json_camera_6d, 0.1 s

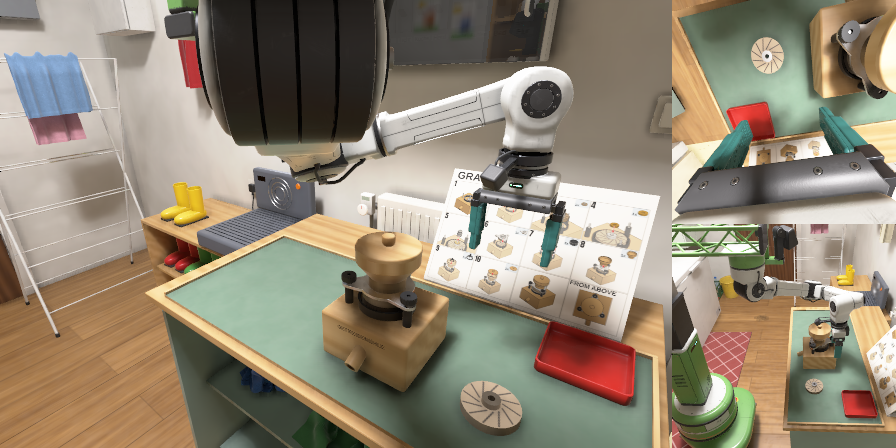R 271 37 584, 3 92 39, -79 -22 57, 94. Camera 516, -3 -92 -38
{"arm": {"position": [0.271, 0.037, 0.584], "rotation": [-0.607, 0.320, -0.727, -0.794, -0.215, 0.569], "gripper": 0.094}}

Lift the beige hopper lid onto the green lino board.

{"arm": {"position": [0.234, 0.018, 0.586], "rotation": [-0.608, 0.320, -0.727, -0.794, -0.217, 0.568], "gripper": 0.054}}
